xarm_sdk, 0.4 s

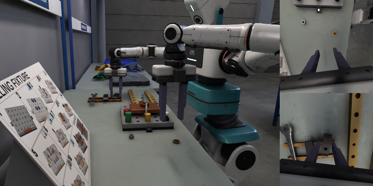R 473 -354 28, 0 0 -100, -96 27 0, 44. L 347 321 128, 0 0 -100, -99 -12 0, 52. Base. Camera 575 950 372, -18 -95 -25, -98 19 2
right.set_servo_cartesian([473.0, -353.5, 28.5, 179.8, 0.0, -105.6])
right.set_gripper_position(290)
left.set_servo_cartesian([347.3, 321.1, 127.9, -179.8, 0.2, -83.2])
left.set_gripper_position(344)
base.move(0.0, 0.0, 0.0)

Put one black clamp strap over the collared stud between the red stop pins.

right.set_gripper_position(24)
left.set_servo_cartesian([347.4, 320.3, 127.8, -179.8, 0.2, -83.2])
base.move(-0.1, 0.0, 0.0)
